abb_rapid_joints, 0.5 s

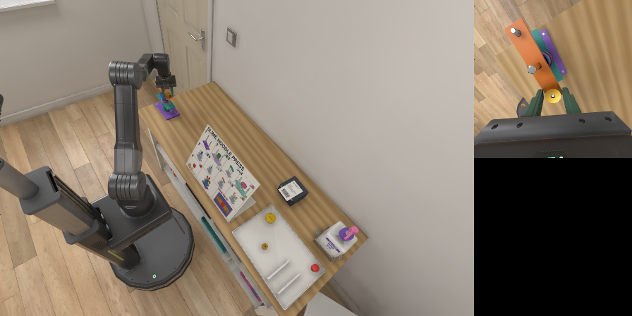R joints -54 55 52 0 73 168, 498 495 950, 0 0 -100, 91 -41 0, 37. Torso joints 462. Base. Camera 73 -548 1928, 42 38 -83, 78 -61 11
MoveAbsJ [-54.1,55.3,51.7,0.1,72.8,168.2], vmax, fine, tool0;
g_MoveTo 37.1;
Set_torso [462.0];
Set_base [0.0,0.0,0.0];

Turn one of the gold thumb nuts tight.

MoveAbsJ [-54.1,55.4,51.3,0.1,73.3,120.2], vmax, fine, tool0;
Set_base [0.2,0.2,0.0];
